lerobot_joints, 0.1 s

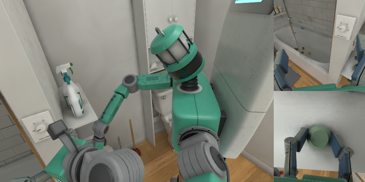R joints 90 1 62 74 -97 -45 -138, 578 64 835, 29 24 -93, 63 -78 0, 45. L joints 139 101 88 141 76 58 49, 395 422 1338, 97 -19 -16, -16 -97 18, 116. Torso joints 348. Base. Camera 92 598 1602, 26 -85 -46, -97 -23 -11
{"right_j1.pos": 90.4, "right_j2.pos": 0.7, "right_j3.pos": 61.6, "right_j4.pos": 73.9, "right_j5.pos": -97.5, "right_j6.pos": -45.0, "right_j7.pos": -138.1, "right_grip.pos": 39, "left_j1.pos": 139.3, "left_j2.pos": 100.9, "left_j3.pos": 88.4, "left_j4.pos": 141.0, "left_j5.pos": 76.4, "left_j6.pos": 58.1, "left_j7.pos": 49.2, "left_grip.pos": 100, "t1.pos": 348.1, "forward.pos": 0.0, "left.pos": 0.0, "turn_left.pos": 0.0}

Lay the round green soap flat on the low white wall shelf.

{"right_j1.pos": 90.3, "right_j2.pos": 0.6, "right_j3.pos": 61.6, "right_j4.pos": 73.9, "right_j5.pos": -97.5, "right_j6.pos": -45.0, "right_j7.pos": -138.0, "right_grip.pos": 56, "left_j1.pos": 139.3, "left_j2.pos": 100.9, "left_j3.pos": 88.4, "left_j4.pos": 141.0, "left_j5.pos": 76.4, "left_j6.pos": 58.1, "left_j7.pos": 49.1, "left_grip.pos": 100, "t1.pos": 348.1, "forward.pos": 0.0, "left.pos": 0.0, "turn_left.pos": 0.0}
